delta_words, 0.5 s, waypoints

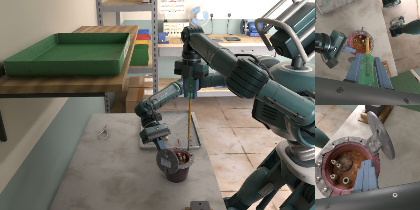R 25 603 919, 40 69 -60, -77 -10 -63, 0. L 116 370 961, 0 100 1, 85 0 -52, 23. Base. Camera 703, 0 39 92, 100 1 0

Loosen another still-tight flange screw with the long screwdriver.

R left 1 down 6 away 1 tipaway 1 L down 9 ccw 2 close 23
